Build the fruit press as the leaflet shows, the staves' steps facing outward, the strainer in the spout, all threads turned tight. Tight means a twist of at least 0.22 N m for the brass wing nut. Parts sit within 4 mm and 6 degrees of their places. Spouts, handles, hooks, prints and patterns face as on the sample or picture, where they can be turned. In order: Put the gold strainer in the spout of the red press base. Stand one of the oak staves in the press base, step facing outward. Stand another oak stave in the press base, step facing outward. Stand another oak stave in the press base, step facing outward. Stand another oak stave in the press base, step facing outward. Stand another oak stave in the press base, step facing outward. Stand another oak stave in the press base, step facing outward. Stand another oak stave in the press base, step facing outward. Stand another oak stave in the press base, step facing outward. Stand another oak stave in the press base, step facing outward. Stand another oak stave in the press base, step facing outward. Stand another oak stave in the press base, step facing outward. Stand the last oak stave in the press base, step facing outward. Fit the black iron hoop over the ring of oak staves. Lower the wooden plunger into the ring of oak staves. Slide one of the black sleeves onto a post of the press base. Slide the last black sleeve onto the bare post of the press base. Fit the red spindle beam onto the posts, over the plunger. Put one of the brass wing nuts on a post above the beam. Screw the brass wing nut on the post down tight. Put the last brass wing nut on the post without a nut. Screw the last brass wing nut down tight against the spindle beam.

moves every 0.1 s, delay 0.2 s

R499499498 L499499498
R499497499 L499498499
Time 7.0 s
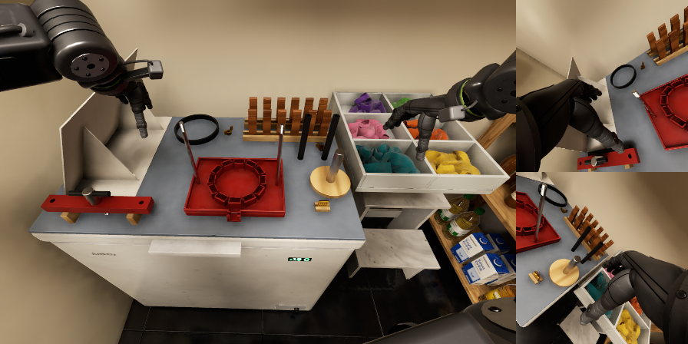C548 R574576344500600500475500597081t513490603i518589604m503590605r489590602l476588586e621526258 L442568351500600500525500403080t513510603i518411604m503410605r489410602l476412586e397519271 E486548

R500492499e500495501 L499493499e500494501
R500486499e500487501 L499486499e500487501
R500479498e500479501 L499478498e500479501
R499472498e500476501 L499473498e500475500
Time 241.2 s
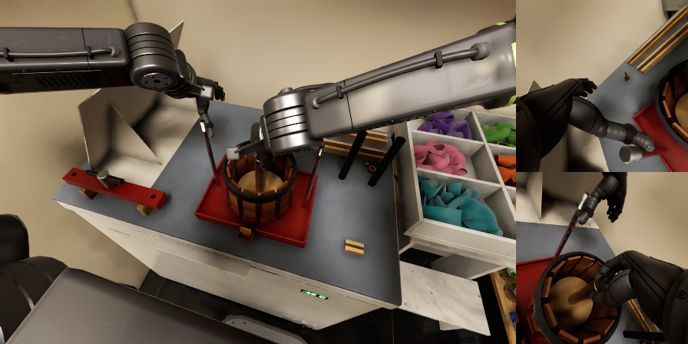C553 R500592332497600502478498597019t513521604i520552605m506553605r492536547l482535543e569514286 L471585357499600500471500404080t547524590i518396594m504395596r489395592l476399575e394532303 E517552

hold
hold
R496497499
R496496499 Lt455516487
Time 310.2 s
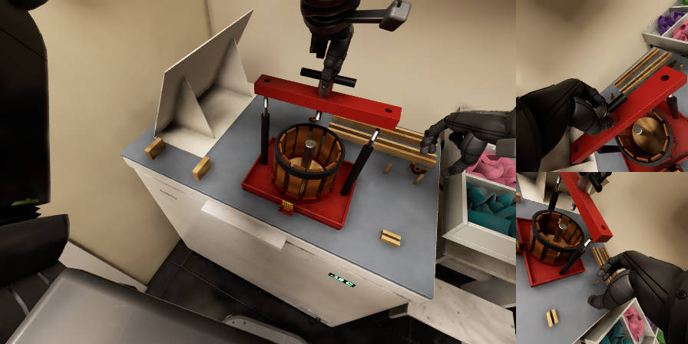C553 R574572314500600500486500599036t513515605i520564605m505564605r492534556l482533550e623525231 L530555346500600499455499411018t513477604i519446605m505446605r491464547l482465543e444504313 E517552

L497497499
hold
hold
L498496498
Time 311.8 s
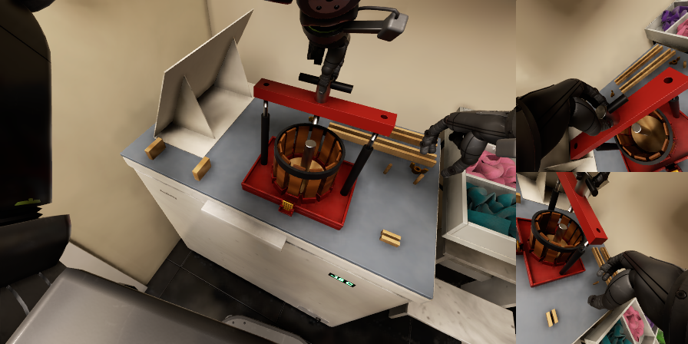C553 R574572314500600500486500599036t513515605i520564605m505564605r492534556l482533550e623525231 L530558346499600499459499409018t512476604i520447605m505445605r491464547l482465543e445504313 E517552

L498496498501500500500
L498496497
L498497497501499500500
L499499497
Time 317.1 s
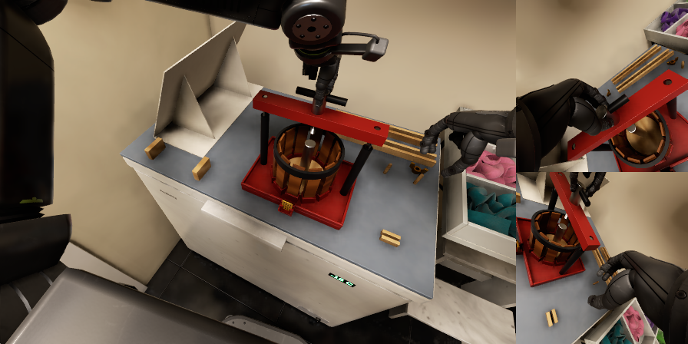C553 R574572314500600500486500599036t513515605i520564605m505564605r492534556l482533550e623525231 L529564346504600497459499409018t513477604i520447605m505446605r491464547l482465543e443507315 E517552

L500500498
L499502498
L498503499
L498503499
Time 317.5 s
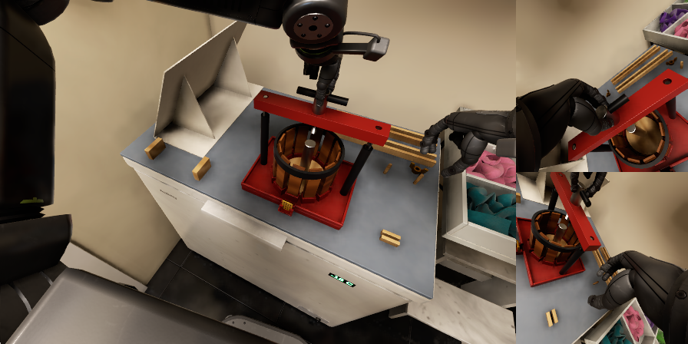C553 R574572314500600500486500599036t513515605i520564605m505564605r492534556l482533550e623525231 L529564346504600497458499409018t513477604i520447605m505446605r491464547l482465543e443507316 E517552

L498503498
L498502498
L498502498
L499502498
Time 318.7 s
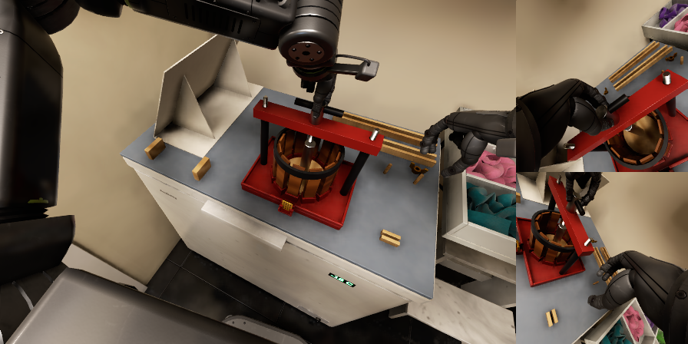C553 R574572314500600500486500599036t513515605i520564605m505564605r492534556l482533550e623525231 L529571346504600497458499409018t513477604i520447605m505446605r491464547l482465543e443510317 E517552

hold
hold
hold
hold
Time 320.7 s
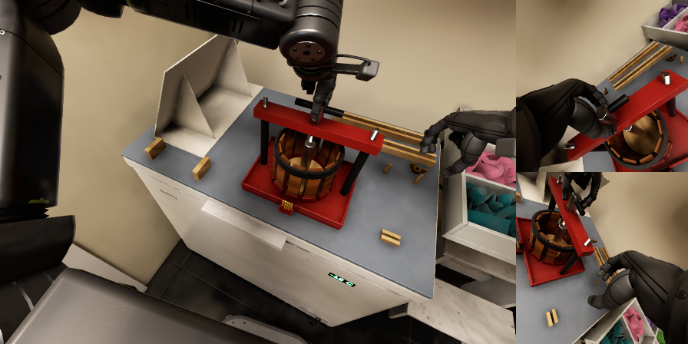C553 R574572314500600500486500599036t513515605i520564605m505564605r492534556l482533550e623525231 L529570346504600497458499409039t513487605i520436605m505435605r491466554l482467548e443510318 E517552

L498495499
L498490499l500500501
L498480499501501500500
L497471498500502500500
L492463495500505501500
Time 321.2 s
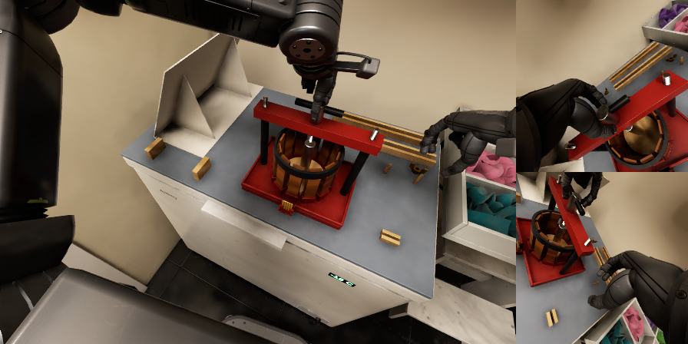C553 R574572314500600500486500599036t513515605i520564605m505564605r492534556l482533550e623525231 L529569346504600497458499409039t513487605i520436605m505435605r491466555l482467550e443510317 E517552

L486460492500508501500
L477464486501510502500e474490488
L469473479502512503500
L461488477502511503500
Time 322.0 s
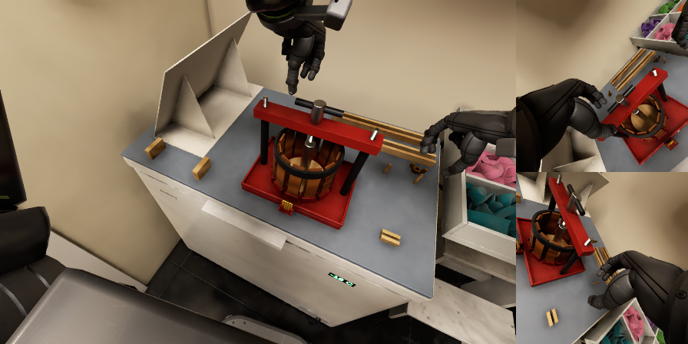C552 R574572314500600500486500599036t513515605i520564605m505564605r492534556l482533550e623525231 L515552338500600500442500418039t513487605i520436605m505435605r491466555l482467550e425506311 E517552

L450535509500505499500e453535488
L453533509500504499500
L458529508500503500500
L467523506500502500500
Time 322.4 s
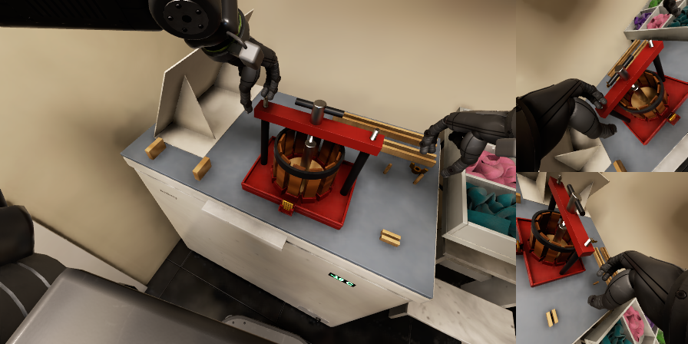C553 R574572314500600500486500599036t513515605i520564605m505564605r492534556l482533550e624525231 L497562339500600501436500423039t513487605i520436605m505435605r491466555l482467550e408517307 E517552

L477516505500502500500
L487510502
hold
hold
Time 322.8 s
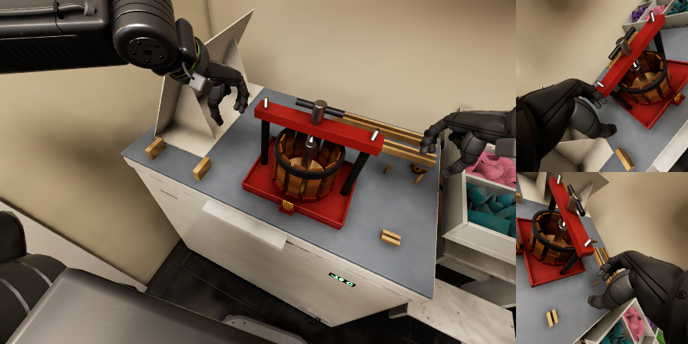C553 R574572314500600500486500599036t513515605i520564605m505564605r492534556l482533550e624525231 L485571342501600501433501425039t513487605i520436605m505435605r491466555l482467550e397528302 E517552

L500499499
hold
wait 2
L500499499
L501499499
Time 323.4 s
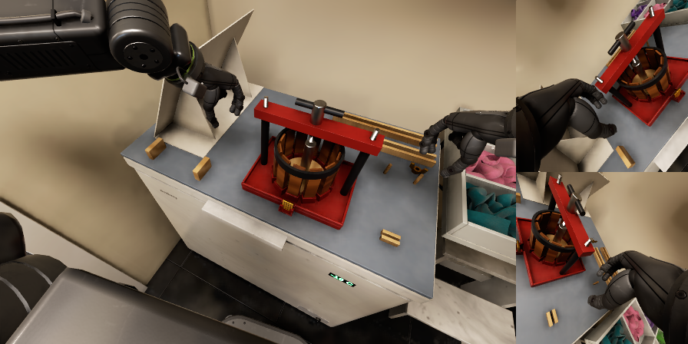C553 R574572314500600500486500599036t513515605i520564605m505564605r492534556l482533550e624525231 L483572342500600501433501426039t513487605i520436605m505435605r491466555l482467550e395529301 E517552

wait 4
Rt500498500i500502501m500498499
Rt500492501i498510502m499487492
Rt500483500i496518500m499477478
Rt500479499i495520498m500478468
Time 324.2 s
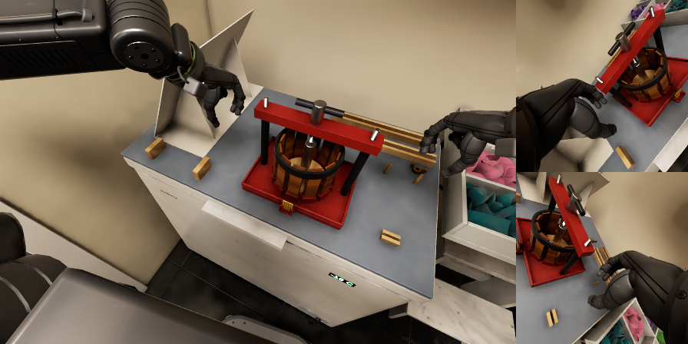C553 R574572314500600500486500599037t513515605i520564606m505563605r492534556l482533550e624525231 L484572342500600501433501426039t513487605i520436605m505435605r491466555l482467550e396529302 E517552

Rt500483498i495515497m501487472
Rm501495481
Rm500499491
Rm500500495
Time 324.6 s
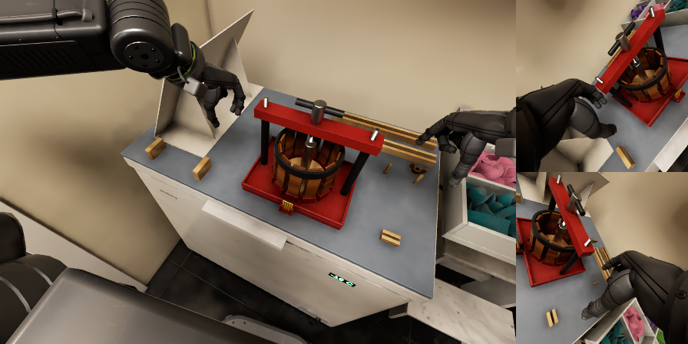C553 R574572314500600500486500599057t512493604i515587605m505538572r492534556l482533550e624525231 L484572342500600501433501426039t513487605i520436605m505435605r491466555l482467550e396529302 E517552

Rt500505501i500498501
R503503502500503500500t500511501i499493501
R507507506500507500500t500515501i499488501
R514515513500513500500t500512500i500488500
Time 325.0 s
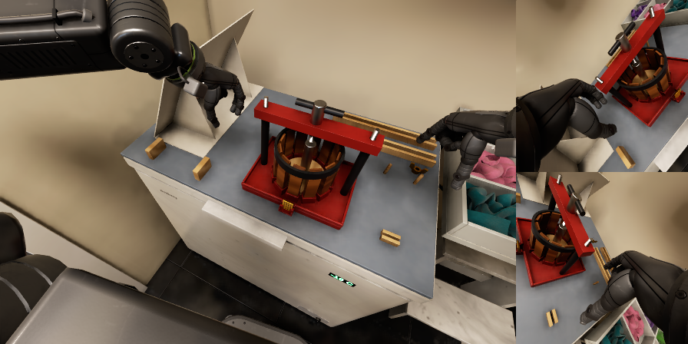C553 R574572314500600500486500599059t513491604i513588604m505537563r492534556l482533550e624525231 L484572342500600501433501426039t513487605i520436605m505435605r491466555l482467550e396529302 E517552

R520523520500519500500t500511500i500488500
R526530526500525500500t500512500i500488500
R531534530500529500500t500507500i500488500e496510529
R533536532501532499500t500504500i500496500m500500499r500500499
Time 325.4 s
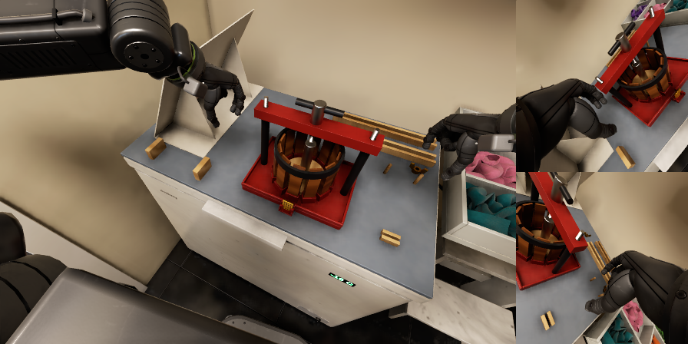C552 R578577319500600500500500600035t513507605i513573605m505537562r492534556l482533550e623526235 L484572342500600501433501426039t513487605i520436605m505435605r491466555l482467550e396529302 E517552

R534537533501533499500t500498500i500499500m501500500r500499500
R534537533501533499500t500503500i500497500m500500501r500499500
R533537533501532499500t500501500i500498500r500500501
R533537533501532499500t501507499i501493499m500500499r500501499
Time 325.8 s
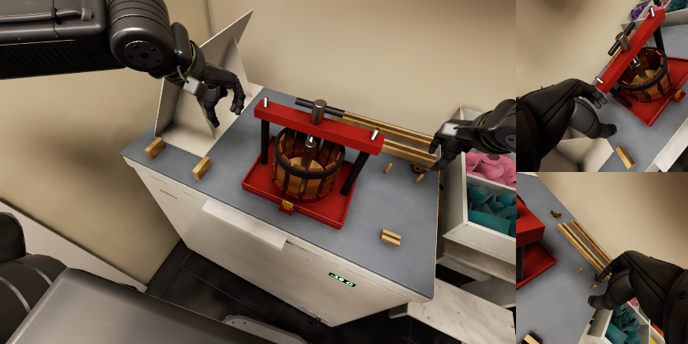C553 R589589330500600499537501593023t513514605i512564605m505537562r492534555l482533550e621529245 L484572342500600501433501426039t513487605i520436605m505435605r491466555l482467550e396528302 E517552

R533537532501532499500t500501500i500499500m500500499r500501500
R533537532501532499500t500505499i500496499r500500499e477519544
R532537531501531500500t499500500i500501500m500500501r500500501e474522544
R528536527501527499500
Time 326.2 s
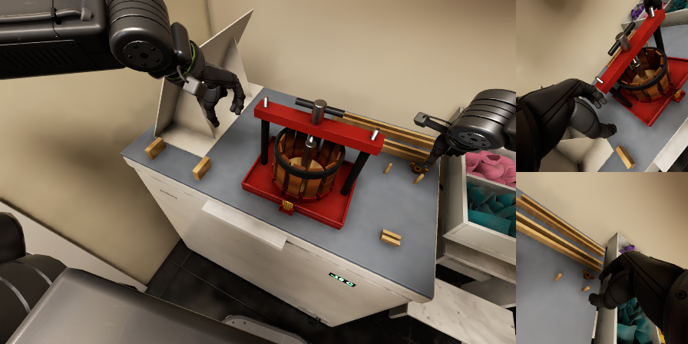C553 R602603342500600499570501572017t513518604i513559605m505536562r492534555l482533550e616534260 L484572342500600501433501426039t513487605i520436605m505435605r491466555l482467550e396528301 E517552

R522534521501522499500 L500500499
R514527513501514499500t500499500
R507520506501508500500
R503511502
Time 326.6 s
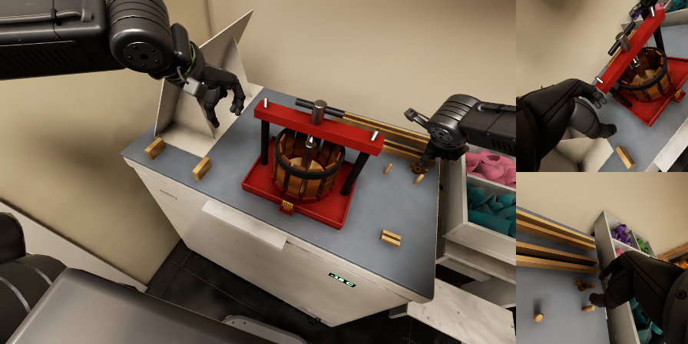C553 R612616352500600499589501545017t512519604i513560605m505536563r492534556l482533550e608542273 L484572342500600501433501426039t513487605i520436605m505435605r491466555l482467550e396528301 E517552

hold
hold
hold
R499504499500498499500
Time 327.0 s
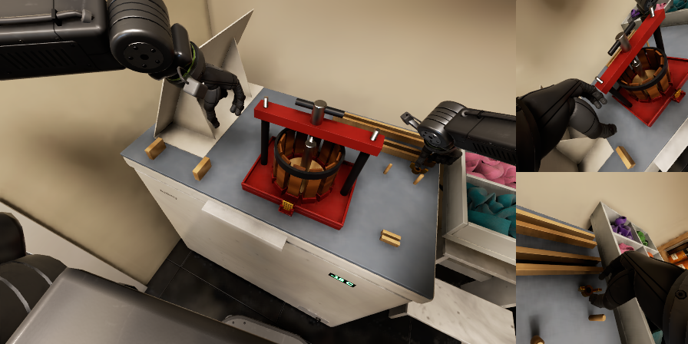C553 R614621354499600500592500538018t512518604i513560605m505536563r492534556l482533550e605547276 L484572342500600501433501426039t513487605i520436605m505435605r491466555l482467550e396529301 E517552

R498509499500497499500
R498516499500495499500
R498518500500495500500
R499516499500496500500
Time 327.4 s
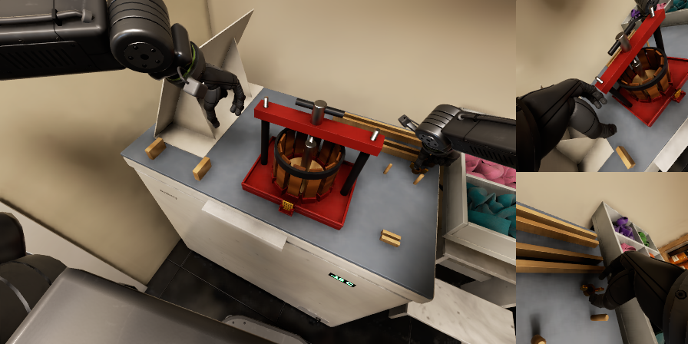C553 R613624354500600500591500540018t512518604i513560605m505536563r492534556l482533550e605548276 L484572342500600501433501426039t513487605i520436605m505435605r491466555l482467550e396528301 E517552

R499511499
hold
hold
hold
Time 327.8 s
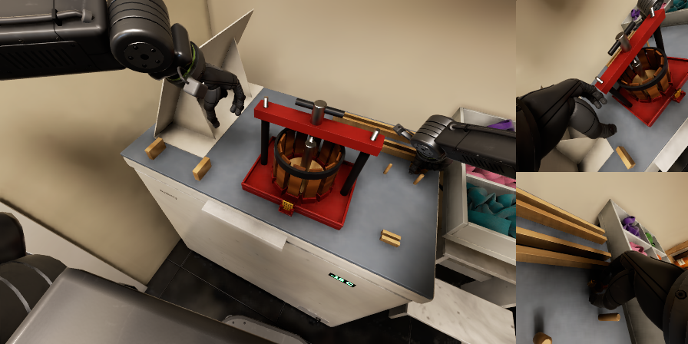C553 R613629355500600500590500544018t512518604i513560605m505536563r492534556l482533550e605551277 L484572342500600501433501426039t513487605i520436605m505435605r491466555l482467550e396528301 E517552

Rt500502500i499499500
R500500499t500505500i499497500
hold
Rt500504500i500496500
Rt500504500i500496500
Ri500496500
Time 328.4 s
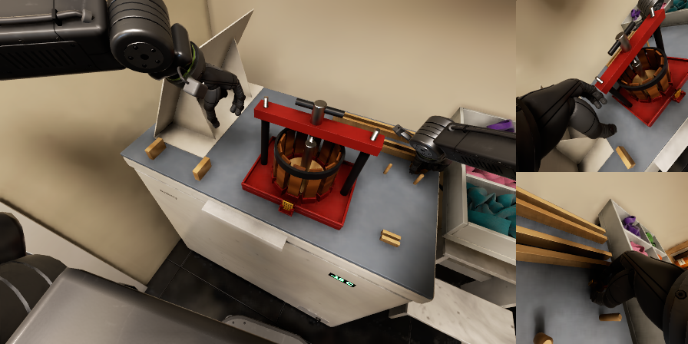C553 R613629355500600500590500544012t512522604i512558605m505536563r492534556l482533550e604551277 L484572342500600501433501426039t513487605i520436605m505435605r491466555l482467550e396528301 E517552

Rt500503500i500496500
Rt500499500i500498500
Rt501503499i501497499m500500499r500500499
Rt501508498i501492498m500500498r500500497l500500499
Rt501512497i502490497m500500497l500500498
Rm500500497
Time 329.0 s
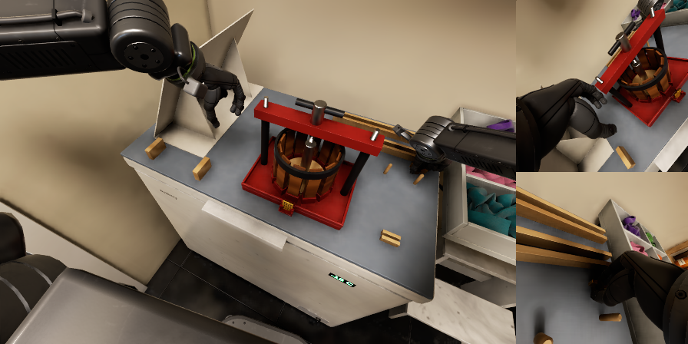C553 R613629355500600500590500544008t513524604i513554605m505536562r492534556l482533550e604551277 L484572342500600501433501426039t513487605i520436605m505435605r491466555l482467550e396529301 E517552

Rt501512497i502490497m500500497r500500498l501500498
Ri501489497m500500497r500500498l501500498
Rr500500498
Rm500500497r500500498l500500498
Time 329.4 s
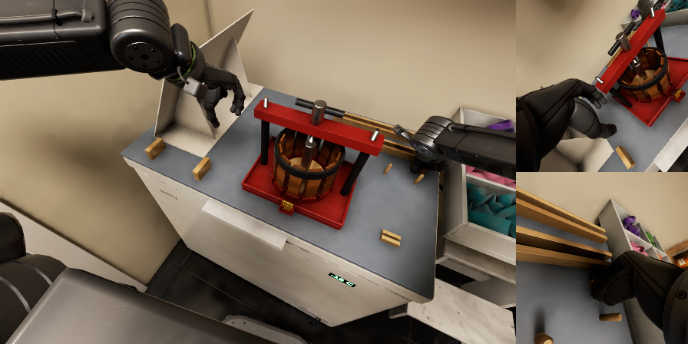C553 R613629355500600500590500544006t513526604i514553605m505537559r492534553l482533547e604551277 L484572342500600501433501426039t513487605i520436605m505435605r491466555l482467550e396528301 E517552

R500498499
R500494499m500500498r500500498l500500498
R498488498e500491501
R493477498m500501498r500501498l500501499
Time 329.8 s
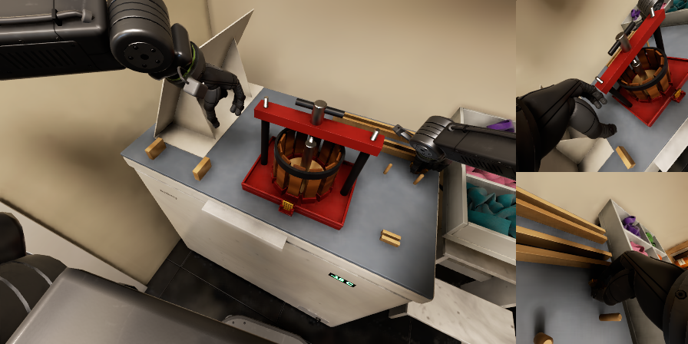C553 R613629355500600500590500544006t513526604i513553605m506537555r492534550l482533545e604551277 L484572342500600501433501426039t513487605i520436605m505435605r491466555l482467550e396529301 E517552

R487467499499500499500
R478458499
R470452499498501499500
R464449499498501499500r499501499l500501499e489470505
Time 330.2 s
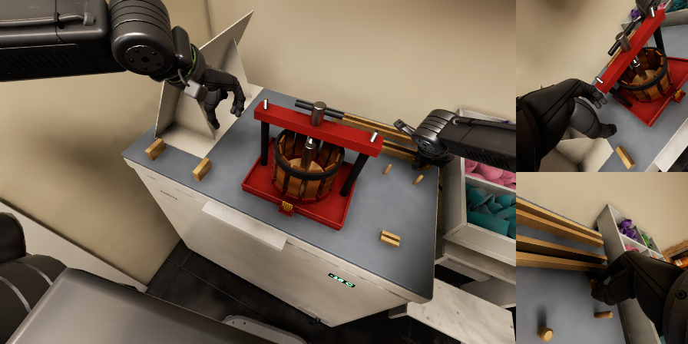C553 R611624355501600500590499544006t513526604i513553605m506538553r492534548l482534544e605547276 L484573342500600500433501426039t513487605i520436605m505435605r491466555l482467550e396529301 E517552

R461447498498501499500e483463507
R460447495e479456506
R461446492e476449502
R462447487500501501500e477449497
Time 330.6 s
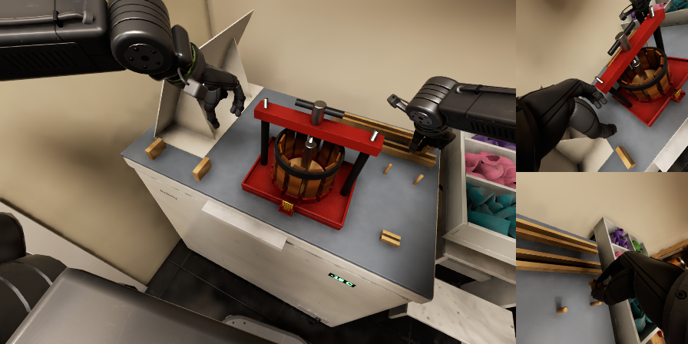C553 R599606355502600498590499544006t513526604i513553605m506538553r492535547l482535543e602536277 L484572342500600500433501426039t513487605i520436605m505435605r491466555l482467550e396529301 E517552

R463447484502501502500e478449491
R463448481502501503500e478451487
R463449479502501503500e477453484
R461454477502501503500e473456484
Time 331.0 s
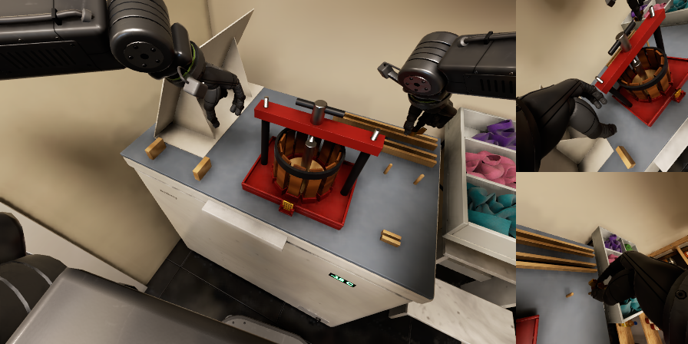C553 R586587351502600499590499543006t513527604i513553605m506538553r491535547l482535543e595518276 L484572342500600500433501426039t513487605i520436605m505435605r491466555l482467550e396528301 E517552

R458461475501502502500e469458484
R456472472e466464486
R456482470499502499500e469473491
R462493473e476484496
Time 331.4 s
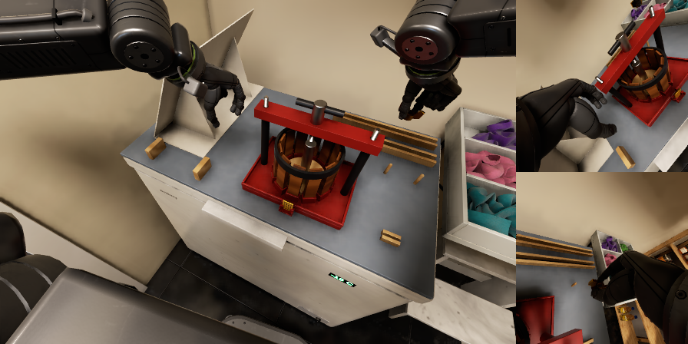C553 R572570344499600502591500542006t513527604i513553605m506538553r491535547l482535543e586501270 L484572342500600500433501426039t513487605i520436605m505435605r491466555l482467550e396528301 E517552

R471501479498501499500e482491500
R483506487e489498503
R492506493
R497504497
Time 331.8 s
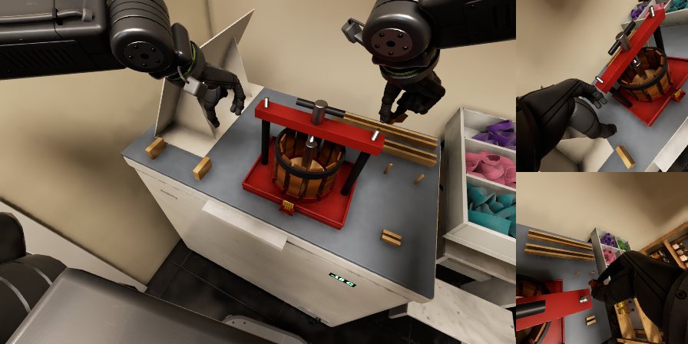C553 R558566335500600501592499540006t513527604i513553605m506538553r491535547l482535543e577493267 L484572342501600500433501426039t513487605i520436605m505435605r491466555l482467550e396528302 E517552

hold
R500500498
hold
hold
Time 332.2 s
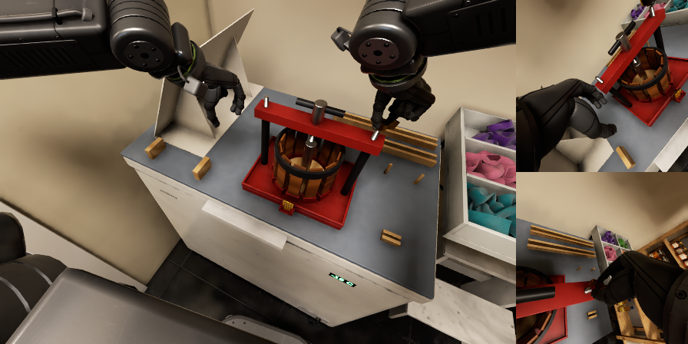C553 R556568333500600500592500540006t513527604i513553605m506538553r491535547l482535543e576493267 L484572342500600500433501426039t513487605i520436605m505435605r491466555l482467550e396528301 E517552

hold
hold
R502499498
hold
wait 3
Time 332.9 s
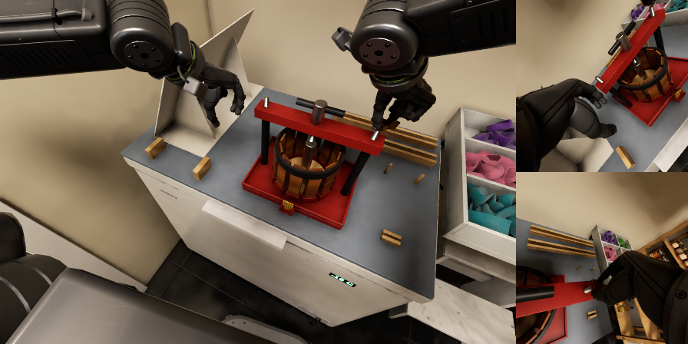C553 R556568333500600500592500540006t513527604i513553605m506538553r491535547l482535543e576493267 L484572342501600500433501426039t513487605i520436605m505435605r491466555l482467550e396528301 E517552

R500500499501500499500t500510497i502488496r500501500
R499501500501500497500
R499501501502500496500
R499502500501500497500
R500502499
R501504498
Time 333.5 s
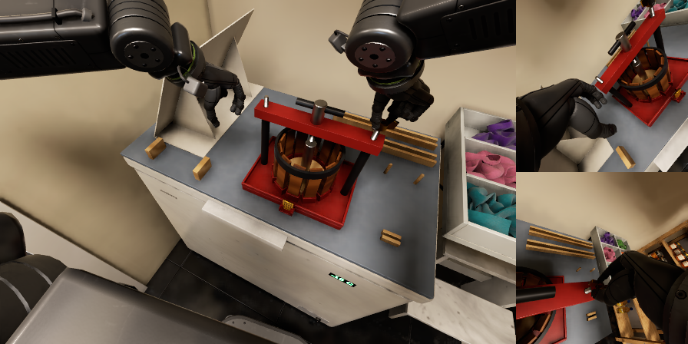C553 R556569333503600501592497540007t513526604i513553605m506538553r491536547l482535543e574493268 L484572342500600501433501426039t513487605i520436605m505435605r491466555l482467550e396528301 E517552

R501505498
R501506498
R501506499
R501506499
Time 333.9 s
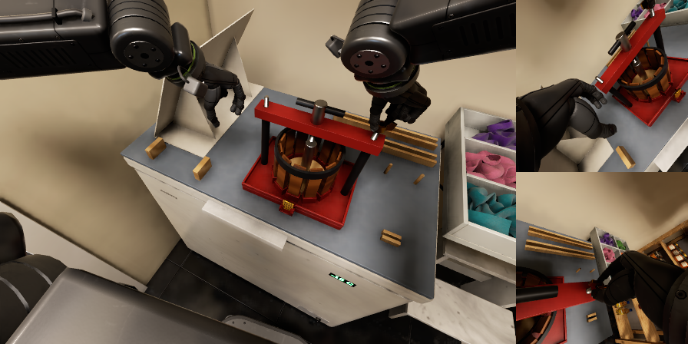C553 R556570334504600502592496540007t512526604i513553605m506538553r491536547l482535543e574493269 L484572342501600500433501426039t513487605i520436605m505435605r491466555l482467550e396528301 E517552

R501506499
R501506498
R501507498
R501507499
